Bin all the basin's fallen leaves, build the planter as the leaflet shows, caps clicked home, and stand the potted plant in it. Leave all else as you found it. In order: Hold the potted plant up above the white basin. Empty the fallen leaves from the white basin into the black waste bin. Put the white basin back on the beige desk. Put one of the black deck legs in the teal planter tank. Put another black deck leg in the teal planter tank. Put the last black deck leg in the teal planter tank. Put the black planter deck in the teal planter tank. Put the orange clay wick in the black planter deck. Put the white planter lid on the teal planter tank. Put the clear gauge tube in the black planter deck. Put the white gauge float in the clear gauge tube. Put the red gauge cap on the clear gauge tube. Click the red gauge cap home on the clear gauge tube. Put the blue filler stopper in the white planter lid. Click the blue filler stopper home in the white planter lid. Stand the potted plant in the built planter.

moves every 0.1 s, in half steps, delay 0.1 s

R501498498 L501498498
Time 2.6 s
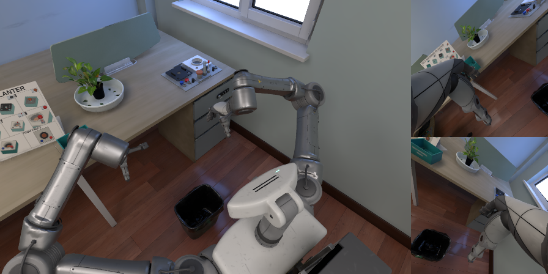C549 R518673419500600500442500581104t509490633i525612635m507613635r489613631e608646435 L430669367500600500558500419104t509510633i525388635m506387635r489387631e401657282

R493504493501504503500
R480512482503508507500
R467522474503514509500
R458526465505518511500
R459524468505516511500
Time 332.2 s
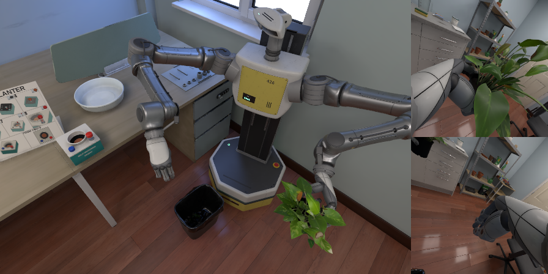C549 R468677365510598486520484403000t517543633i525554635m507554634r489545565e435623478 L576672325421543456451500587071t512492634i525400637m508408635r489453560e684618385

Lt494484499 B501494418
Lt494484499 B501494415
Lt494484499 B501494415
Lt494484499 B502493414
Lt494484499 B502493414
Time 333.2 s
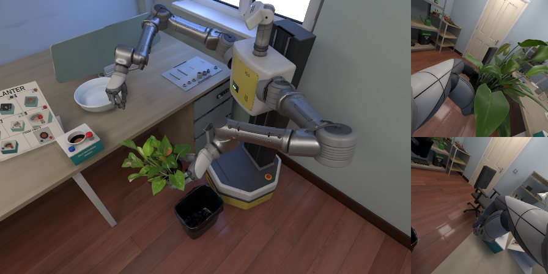C549 R405677460500598483461484409000t517543633i525554635m507554634r489545565e443623571 L470671365410543509510500599071t512492634i525400637m508408635r489453560e594618352

Lt494484499 B502495429
Lt494484499 B501495434
Lt494484499 B501495440
Lt494484499 B501496446
Lt494484499 B501497453
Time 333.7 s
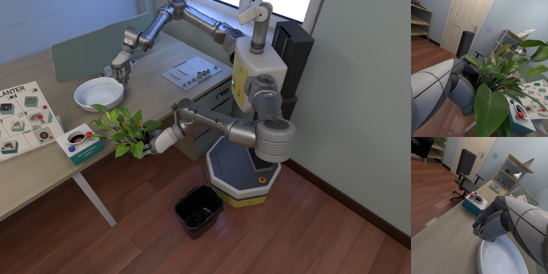C549 R398677506495598483440484422000t517543633i525554635m507554634r489545565e463623605 L438671397415543531534500594071t512492634i525400637m508408635r489453560e553618355

Lt494484499 B501497459
Lt494484498 B501497467
Lt494484498 B500498475
Lt494484498 B500499483
Lt494484499 B500499490
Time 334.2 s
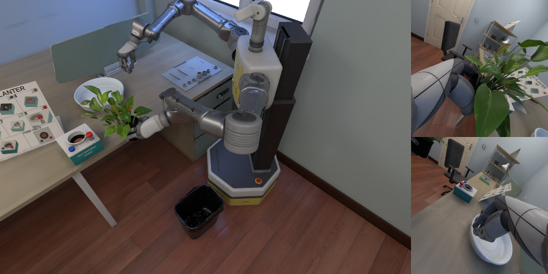C549 R398677530493598484431484430000t517543633i525554635m507554634r489545565e477623621 L425671417420544541546500589071t512492634i525400637m508408635r489453560e532618361

Lt494484499
Lt494484499
Lt494484499
Lt494484499
Lt494484499
Lt494484499
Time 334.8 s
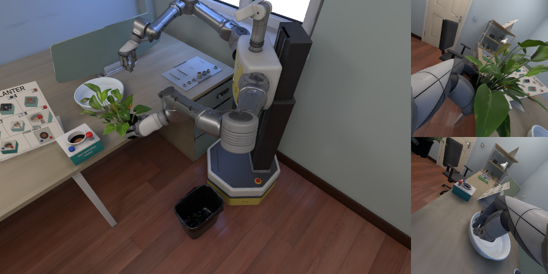C549 R399677532493598484430484431000t517543633i525554635m507554634r489545565e479623623 L424671419420543542547500588071t512492634i525400637m508408635r489453560e529618362

Lt494484498
Lt494484498
Lt494484498
Lt494484499
L500496503t494484499
L485496504t494484499
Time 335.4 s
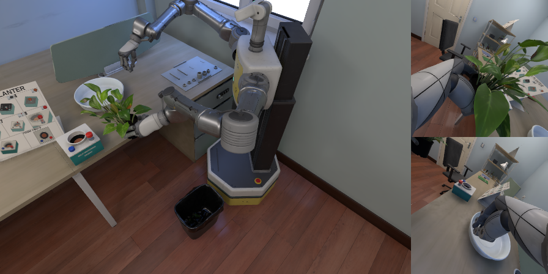C549 R399677531493598484430484431000t517543633i525554635m507554634r489545565e479623623 L424671419420543542547500589071t512492634i525400637m508408635r489453560e529618362

L465496508501502502500t494484499
L440496512501504502500t494484499
L423496513500506503500t494484499
L412496515500506503500t494484499e432504527
L407494516503504503500t494484498e427502534
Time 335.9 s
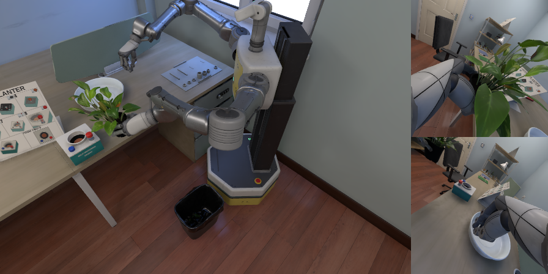C549 R399677532493598484430484431000t517543633i525554635m507554634r489545565e479623623 L410671421421542545550500587071t512492634i525400637m508408635r489453560e520619365

L409494518503504503500t494484498e429502537
L409494518501506504500t494484498e431506538
L410494516501506504500t494484499
L410494516503504503500t494484499
L412494515503504503500t494484499
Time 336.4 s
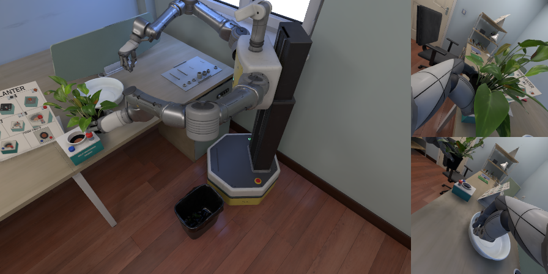C549 R399677532493598484430484431000t517543633i525554635m507554634r489545565e479622623 L385671426423539550554500584071t512492634i525400637m508408635r489453560e503620374

L413494514501504504500t494484499e437512549
L415494515501504504500t494484499
L416494517500504503500t494484499
L419494514501504502500t494484499
L428494512503504503500t494484499
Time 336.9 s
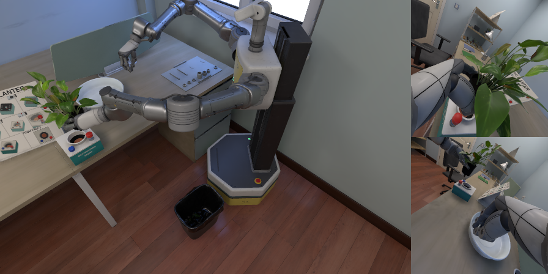C549 R399677532493598484430484431000t517543633i525554635m507554634r489545565e479623623 L361670430424537554558500581071t512492634i525400637m508408635r489453560e488623386

L448494509t494484498
L468494505t494484498
L487494500t494484498
L497494500t494484499
L503496500t494484499
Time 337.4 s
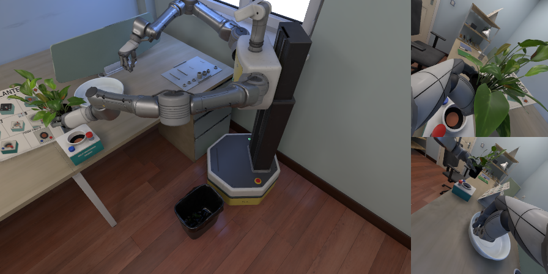C549 R399677532493598484430484431000t517543633i525554635m507554634r489545565e479622623 L350670431425536555559500581071t512492633i525400637m508408635r489453560e480625394

Lt494484499
Lt494484499
Lt494484499
R503502500 L503502500t494484499
R503516500e495520497 L503514500t494484499e495516509
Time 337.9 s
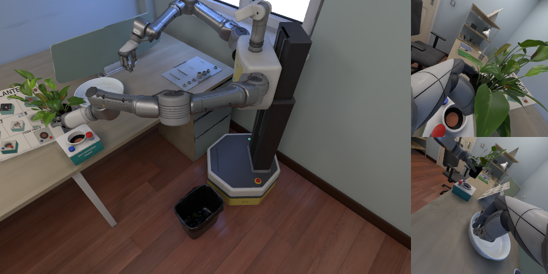C549 R399677532493598484430484431000t517543633i525554635m507554634r489545565e479623623 L350670432425536555559500581071t512492634i525400637m508408635r489453560e480626395

R503532500e495538497 L504532502t494484499e495532509
R503548500e495550497 L504546502t494484498e495548507
R503550500e495550497 L503548500t494484498e494552505
R503548500e495548497 L503544500t494484498e494550505
R503540500e495544497 L504538502t494484499e494546505
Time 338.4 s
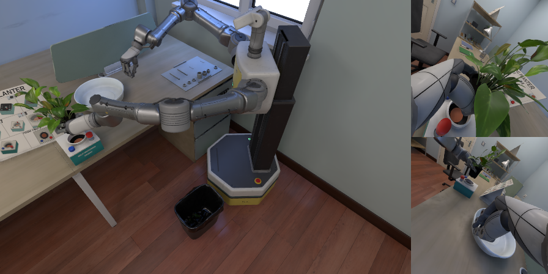C549 R399688532493598484430484431000t517543633i525554635m507554634r489545565e479631623 L350681431425536555559500581071t512492633i525400637m508408635r489453560e480634395

R503534500e496540495 L504532502t494484499e495540507
R503524500e498536494 L503524500t494484499e496534508
Re498522494 L503510500t494484499
Lt494484499
Lt494484499
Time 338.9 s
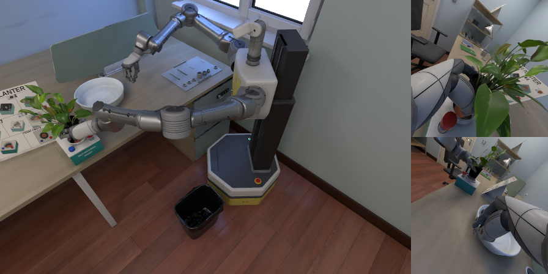C549 R399695532493598484430484431000t517543633i525554635m507554634r489545565e479640623 L350687432425536555559500581071t512492634i525400637m508408635r489453560e480643395

Lt494484499
Lt494484499
L503502500t494484498
L504514502t494484498
L504526502t494484498
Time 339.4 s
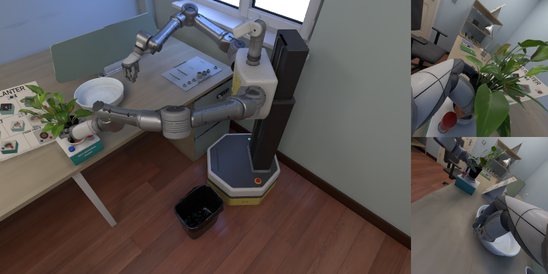C549 R399695532493598484430484431000t517543633i525554635m507554634r489545565e479640623 L350688432425536555559500581071t512492634i525400637m508408635r489453560e480643395

L503534503t494484499
L503536500t494484499
L503532500t494484499
L504528499t494484499
L506520501t494484499
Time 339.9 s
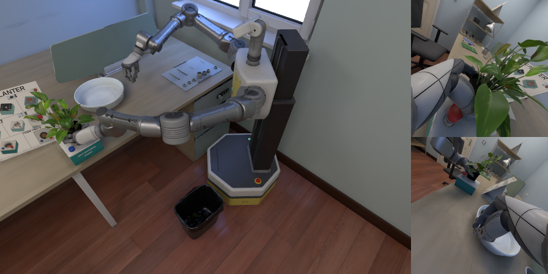C549 R399695532493598484430484431000t517543633i525554635m507554634r489545565e479640623 L350697432425536555559500581071t512492634i525400637m508408635r489453560e478649394

L506514501t494484499
Lt494484499
Lt494484499
Lt494484498
Lt494484498
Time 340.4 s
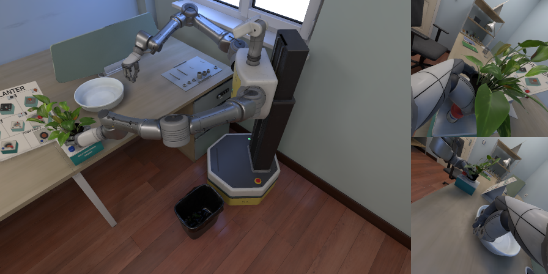C549 R399695532493598484430484431000t517543633i525554635m507554634r489545565e479640623 L351700432425536555559500581071t512492634i525400637m508408635r489453560e478652394

L503498500t496489499m500510498
Lt499497500m500503500
Lt500501500m500499500
Li500499500
Lt500501500i500498500m500499500
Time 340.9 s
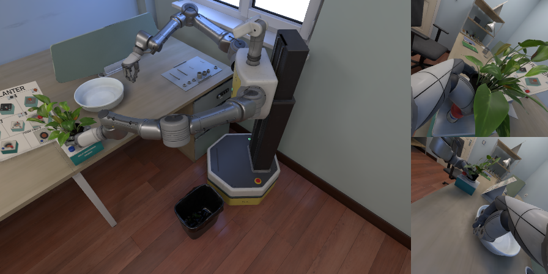C549 R399695532493598484430484431000t517543633i525554635m507554634r489545565e479640623 L351700432425536555559500581074t511493633i525400637m508406635r489453560e478652394

Li500498500
Lt499503500i500497500m500497500
Lt499509500i500495499m500490500r500502504
Lt498511500i500493499m500488500r500501505
Lt499508500i500493498m499491500r500501506
Lr500501506
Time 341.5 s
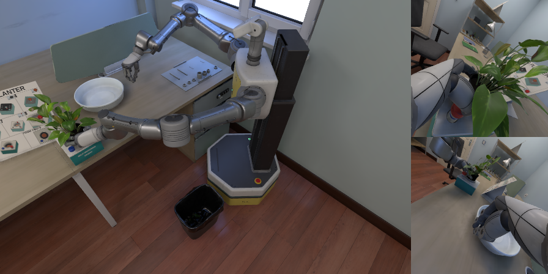C549 R399695532493598484430484431000t517543633i525554635m507554634r489545565e479640623 L351700432425536555559500581090t510502634i525393637m508397635r489455563e478652394

Li500497499r500501505
Lr500502504
hold
hold
L511490494
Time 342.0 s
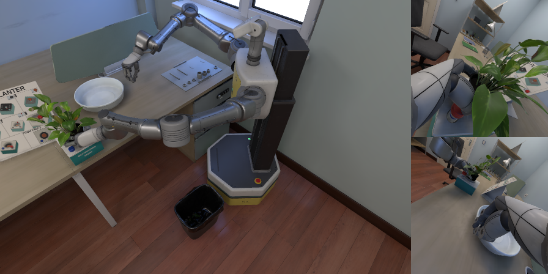C549 R399695532493598484430484431000t517543633i525554635m507554634r489545565e479640623 L351700432425536555559500581097t510505634i525390636m507394635r489457571e478652394

L520480486i501499500
L529474482i501500500
L532476479500502500500i500501500
L540482473i500502500e529482472
L549484465i500502500e536482465
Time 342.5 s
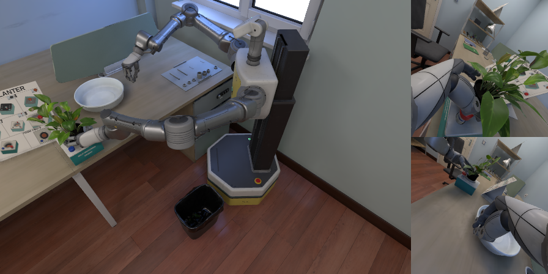C549 R399695532493598484430484431000t517543633i525554635m507554634r489545565e479640623 L357695427425536555559500581097t510505634i526391636m507394635r489457571e483649389

L560482459e547484457
L563480454i500502500e553486454
L563478454e557482456
L560476456
L544480469
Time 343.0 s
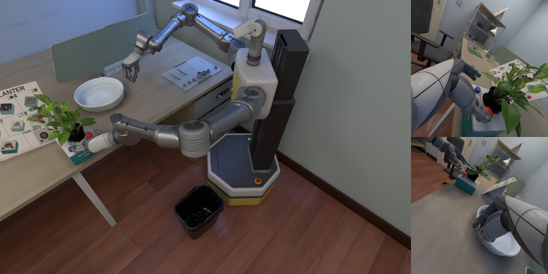C549 R399695532493598484430484431000t517543633i525554635m507554634r489545565e479640623 L372691416425536555559500581095t510505634i526394636m507394635r489457571e497644377

L529486482
L514492491
hold
L501498502
hold
Rt500501500i500499500m500501500
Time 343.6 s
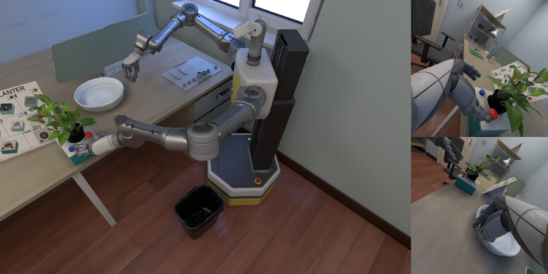C549 R399695532493598484430484431000t517543633i525554635m507554634r489545565e479640623 L377689412425536556559500580095t510505634i526394636m507394635r489457571e504641372

Rt498489503i502511503m500509503r500500502
Rt494465503i504535504m501538505r500499504
Rt492454501i503549501m500550502r500499506
Rt494459497i499542497m500547497
Ri497524496
Rt499489497i497512497
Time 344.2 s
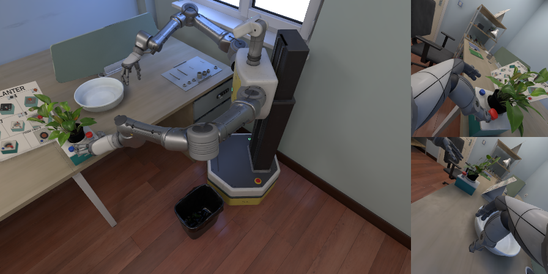C549 R399695532493598484430484431084t510500636i528601638m507602638r489543571e479640623 L377689412425536556560500580095t510505634i526394636m507394635r489457571e504641372

Ri499505499
Ri499502499
hold
hold
hold
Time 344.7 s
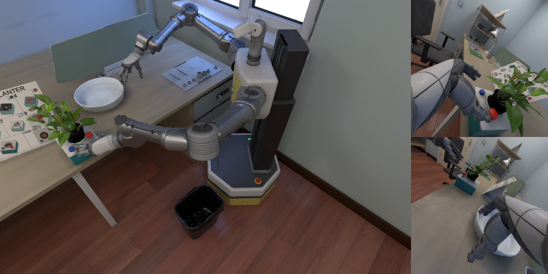C549 R399695532493598484430484431104t509490633i525609636m507613635r489544571e479640623 L377689412425536556560500580095t510505634i526394636m507394635r489457571e504641372

hold
hold
hold
hold
hold
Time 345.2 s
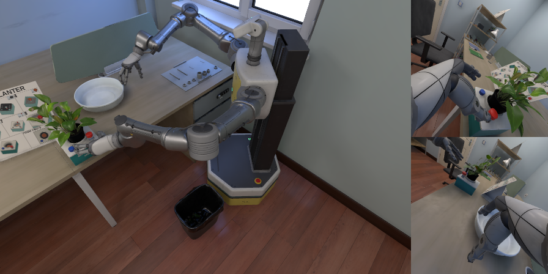C549 R399695532493598484430484431104t509490633i525607636m507613635r489544571e479640623 L377689412425536556560500580095t510505634i526394636m507394635r489457571e504641372

hold
hold
hold
hold
hold
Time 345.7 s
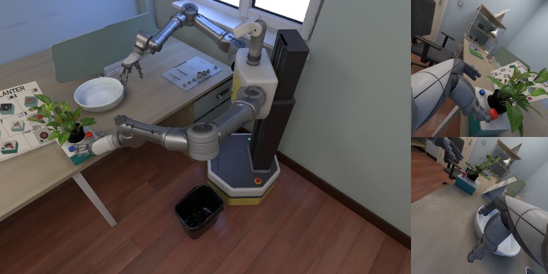C549 R399695532493598484430484431104t509490633i525607636m507613635r489544571e479640623 L377689412425536556560500580095t510505634i526394636m507394635r489457571e504641372

done
